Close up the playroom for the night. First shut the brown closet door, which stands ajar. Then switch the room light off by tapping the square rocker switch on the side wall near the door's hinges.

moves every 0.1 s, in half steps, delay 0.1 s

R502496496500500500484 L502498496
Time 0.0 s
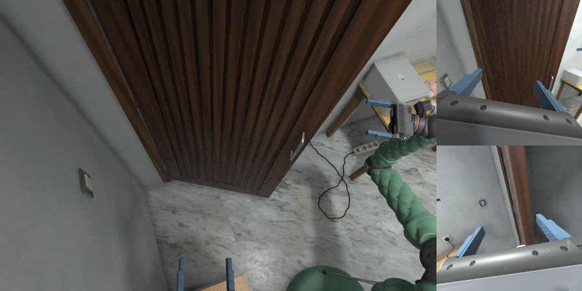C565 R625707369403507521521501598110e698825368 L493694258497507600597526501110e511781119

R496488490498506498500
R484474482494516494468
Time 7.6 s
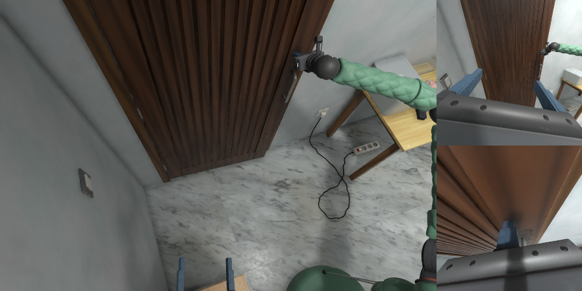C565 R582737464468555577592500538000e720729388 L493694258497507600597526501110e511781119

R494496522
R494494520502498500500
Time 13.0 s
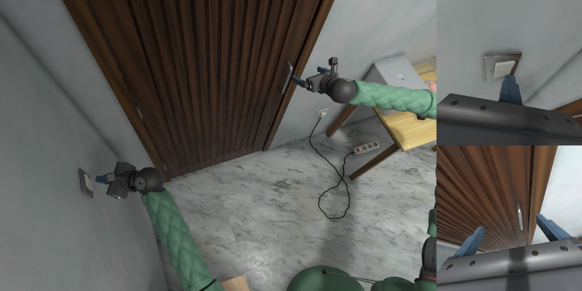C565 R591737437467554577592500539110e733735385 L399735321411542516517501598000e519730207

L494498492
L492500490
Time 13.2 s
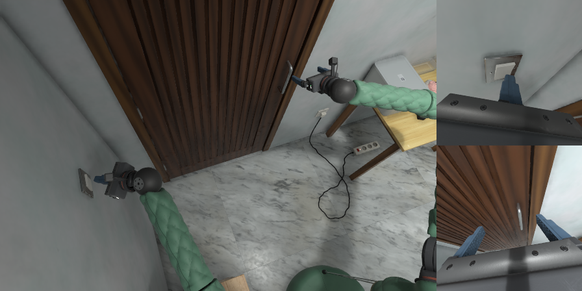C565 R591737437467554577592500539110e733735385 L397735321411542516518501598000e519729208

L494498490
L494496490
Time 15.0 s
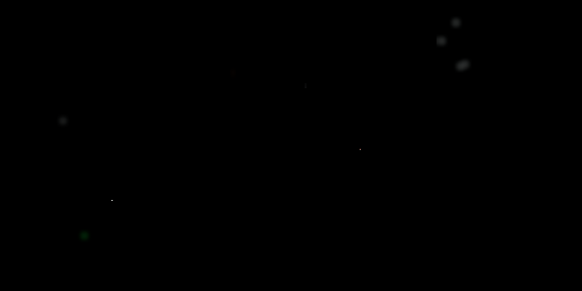C565 R591737437467554577592500539110e733735385 L396735320411542516518501598000e519729208

L578496495
L592496483500500500540
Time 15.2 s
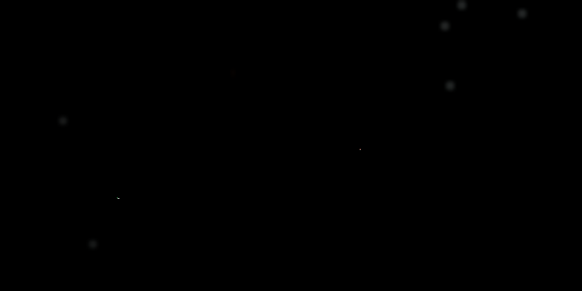C565 R591737437467555577592500539110e733735385 L401735321411542516517500598000e518729206

L598496482500500500540
L598496492500500498540
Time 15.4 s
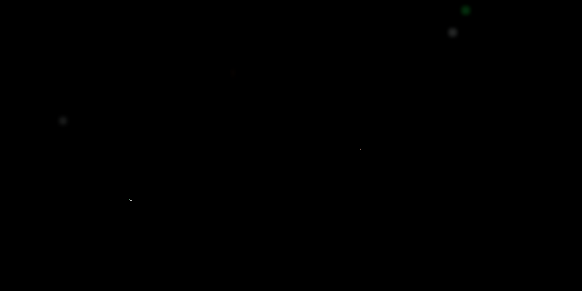C565 R591737437467554577592500539110e733735385 L411735319410541516518500598040e514729197

L586498499500500498540
L564498499500500500540
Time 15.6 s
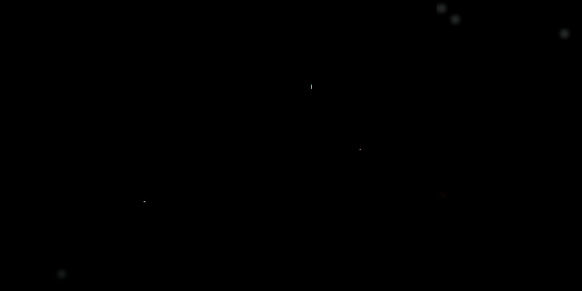C565 R592737437467554577592500539110e733735385 L421735319411542516518500598080e512728191

L536498497500500500522
hold
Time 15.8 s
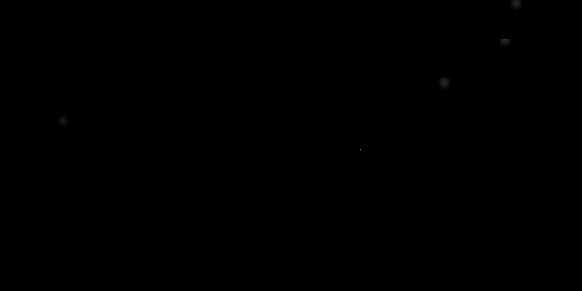C565 R591737437467555577592500539110e733735385 L428735319410541516518500598110e511728188

L502496494
hold
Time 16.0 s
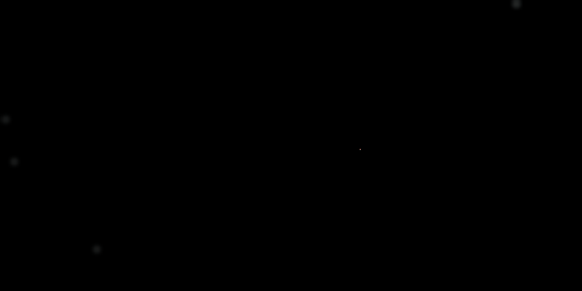C565 R591737437467555577592500539110e733735385 L428735319411542516518500598110e511728188

hold
hold
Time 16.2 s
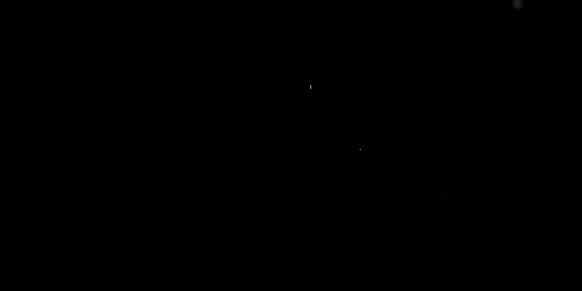C565 R591737437467554577592500539110e733735385 L428735318411542516518500598110e511728188

hold
hold
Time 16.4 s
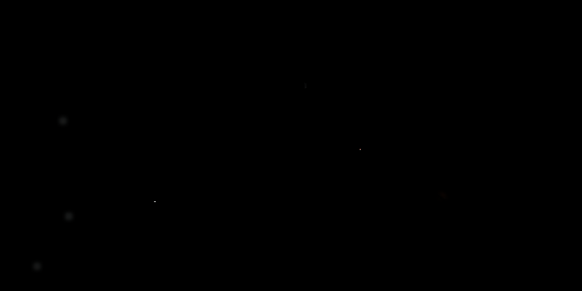C565 R591737437467554577592500539110e733735385 L428735319411542516518500598110e511728188

hold
hold
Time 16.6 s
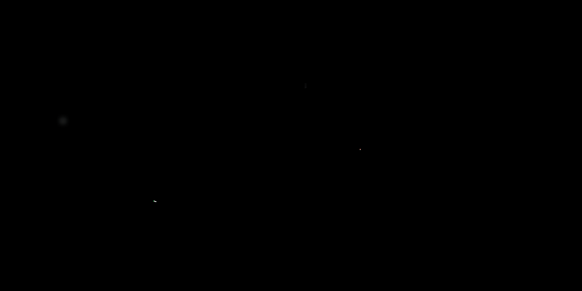C565 R591737437467554577592500539110e733735385 L428735319411542516518500598110e511728188

hold
hold
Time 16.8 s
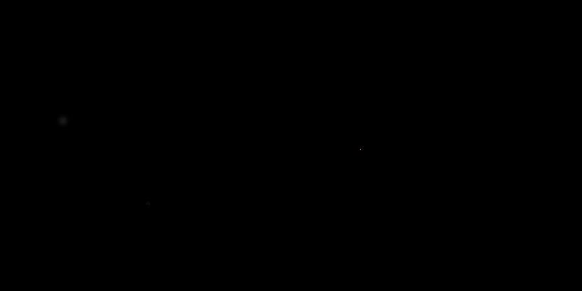C565 R591737437467554577592500539110e733735385 L428735319411542516518500598110e511728188

hold
hold
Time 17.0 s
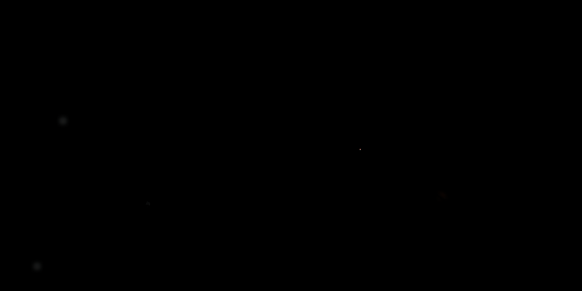C565 R591737437467554577592500539110e733735385 L428735319411542516518500598110e511728188

done
